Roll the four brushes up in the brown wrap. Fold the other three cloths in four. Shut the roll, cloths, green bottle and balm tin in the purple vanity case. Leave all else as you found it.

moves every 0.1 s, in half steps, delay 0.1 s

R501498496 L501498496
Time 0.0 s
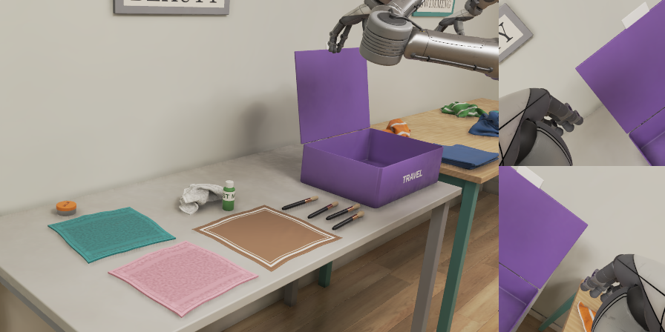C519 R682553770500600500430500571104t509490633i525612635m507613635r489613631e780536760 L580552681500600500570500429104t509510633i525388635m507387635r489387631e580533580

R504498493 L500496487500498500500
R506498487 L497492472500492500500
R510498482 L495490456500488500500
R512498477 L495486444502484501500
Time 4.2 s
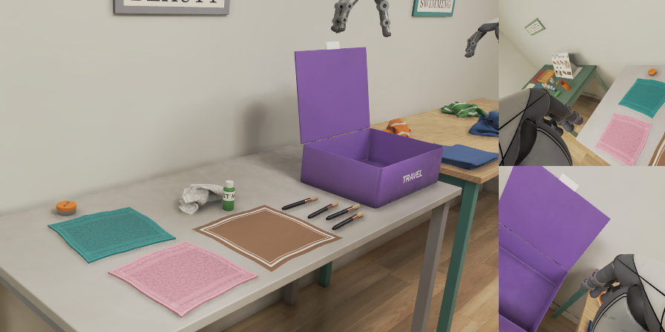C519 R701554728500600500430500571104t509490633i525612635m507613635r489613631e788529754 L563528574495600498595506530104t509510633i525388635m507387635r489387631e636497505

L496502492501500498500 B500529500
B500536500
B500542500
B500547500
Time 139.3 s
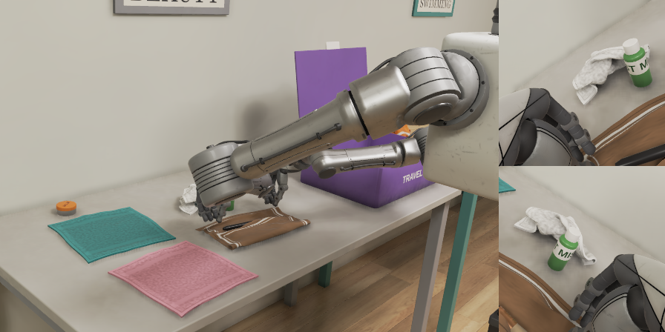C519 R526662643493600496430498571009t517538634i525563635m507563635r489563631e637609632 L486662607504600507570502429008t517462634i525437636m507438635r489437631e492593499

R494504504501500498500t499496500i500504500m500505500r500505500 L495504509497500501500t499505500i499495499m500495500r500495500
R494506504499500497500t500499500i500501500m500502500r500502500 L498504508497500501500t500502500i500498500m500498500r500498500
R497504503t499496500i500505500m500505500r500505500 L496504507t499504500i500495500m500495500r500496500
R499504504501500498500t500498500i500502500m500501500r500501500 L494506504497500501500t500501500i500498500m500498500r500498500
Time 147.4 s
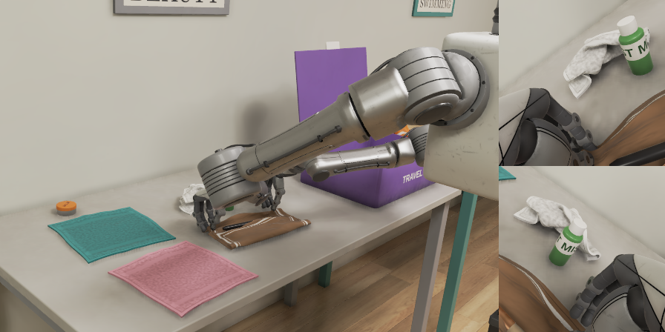C519 R525666645497600497430500571014t516535634i525565635m507566635r489566631e634608631 L483670610503600504570501429000t519451632i528441635m506442634r489446631e496597503

R501498496t499496500i500504500m500504500r500504500 Lt504469482
R504498495t500498500 Lt504469482
R504500495501500503500t499496500i500504500m500504500r500504500 Lt504469482
R503500497i500503500 Lt504469482
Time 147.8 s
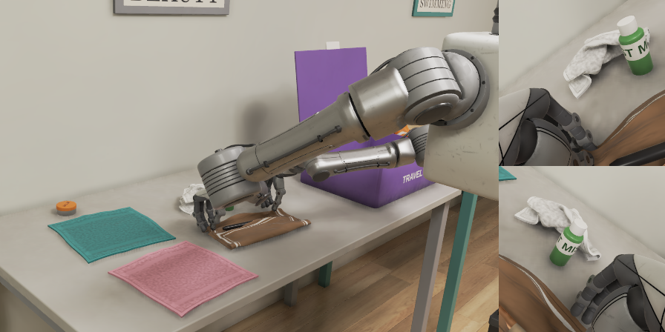C519 R525666644496600497430500571022t516532634i525569635m507570635r489570631e634609631 L483670610503600504570501429000t519451632i528441635m506442634r489446631e496597503

R503500497t499496500i500503500m500503500r500503500 Lt504469482
Rt499494500i500506500m500506500r500506500 Lt504469482
R501498498t499494500i500506500m500506500r500506500 Lt504469482
R501498498i500504500 Lt504469482
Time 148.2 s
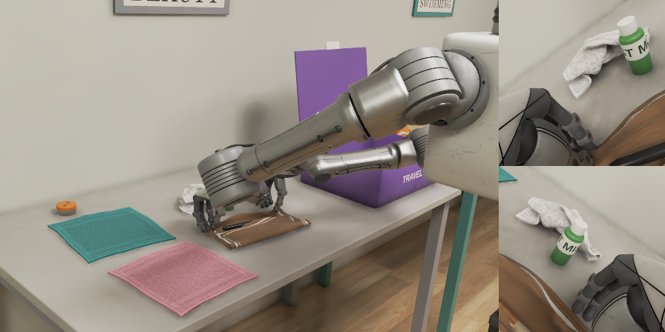C519 R525666644496600497430499571032t515527634i525575635m507575635r489575631e634609631 L483670610503600504570501429000t519451632i528441635m506442634r489446631e496597503

Lt504469482
Lt504469482
Lt504469482
R503502499 Lt504469482
R503508499 Lt504469482
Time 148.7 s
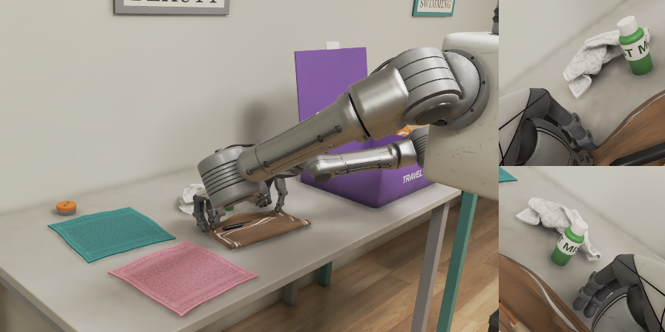C519 R525666644496600497430499571038t514524634i525577635m507578635r489578631e635609631 L483670610503600504570501429000t519451632i528441635m506442634r489446631e496597503

R503514499 Lt504469482
R503516497 Lt504469482
R503516497 Lt504469482
R503514497 Lt504469482
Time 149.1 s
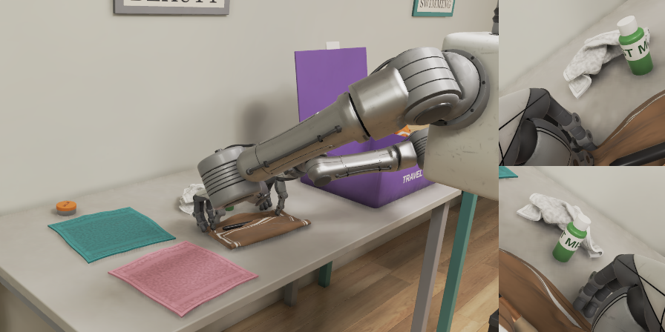C519 R525669643496600497430499571038t514524634i525577635m507578635r489578631e635611629 L483670610503600504570501429000t519451632i528441635m506442634r489446631e496597503

R503510499 Lt504469482
Lt504469482
Lt504469482
Lt504469482
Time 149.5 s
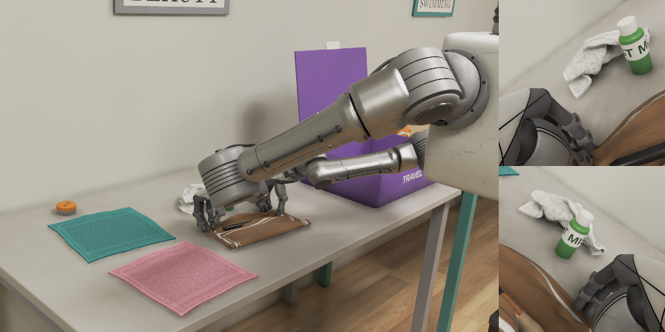C519 R526670643496600497430499571038t514524634i525577635m507578635r489578631e635611629 L483670610503600504570501429000t519451632i528441635m506442634r489446631e496597503

Lt504469482
Rt500502500i500499500r500497500 Lt504469482
R503504497t500507499i500496499m500499500r500495500 Lt504469482
Rt501514497i499492498m500497499r500495500 Lt504469482
R503504497t502521495i499489498m500494499 Lt504469482
R503504497t502524492i499487497m500492498r500498500 Lt504469482
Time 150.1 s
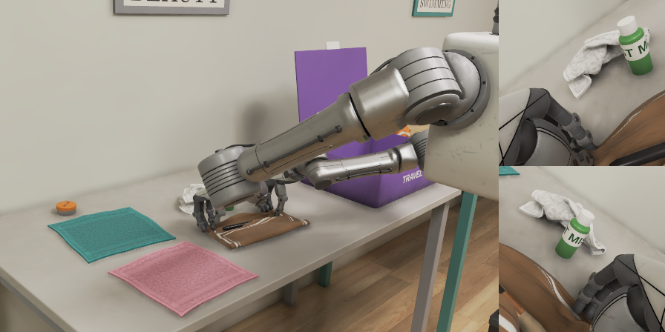C519 R526671643495600497430499571014t517540631i524567633m507573634r489573631e635611629 L483670610503600504570501429000t519451632i528441635m506442634r489446631e496597503

R506502496502500501500t501517494m500493499r500497500 Lt504469482
Rt500510497i499493498m500494500r500495500 Lt504469482
R506500496t498501501i500497500r500495500 Lt504469482
Rt498501501r500496500 Lt504469482
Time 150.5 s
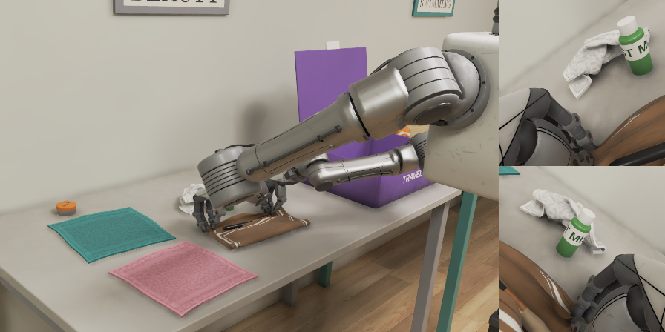C519 R526671642495600498430498571000t519549628i524563633m507567633r489568631e636612628 L483670610503600504570501429000t519451632i528441635m506442634r489446631e496597503

R504500495t498498502i500497500r500496500 Lt504469482
R504500495501500503500t498499502m500499501r500496500 Lt504469482
R506500496t498497502 Lt504469482
R506500496t499505498i499495499m500497500r500498500 Lt504469482
